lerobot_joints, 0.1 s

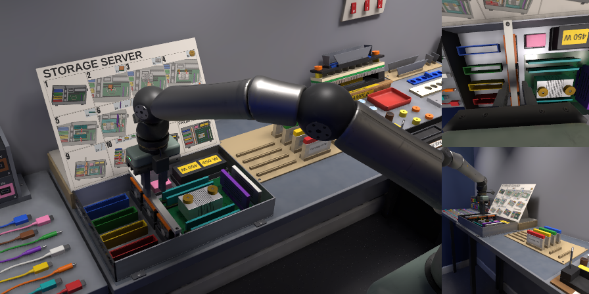R joints -48 57 -21 56 19 70 29, 573 431 93, 0 1 -100, 2 -100 -1, 28. Torso joints 533. Camera -227 790 825, 68 -46 -57, -53 -85 4
{"j1.pos": -48.2, "j2.pos": 57.1, "j3.pos": -20.6, "j4.pos": 55.5, "j5.pos": 18.7, "j6.pos": 69.8, "j7.pos": 29.2, "grip.pos": 25, "t1.pos": 533.1}

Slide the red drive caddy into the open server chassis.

{"j1.pos": -46.3, "j2.pos": 52.3, "j3.pos": -19.4, "j4.pos": 63.3, "j5.pos": 17.1, "j6.pos": 66.7, "j7.pos": 19.9, "grip.pos": 25, "t1.pos": 533.0}
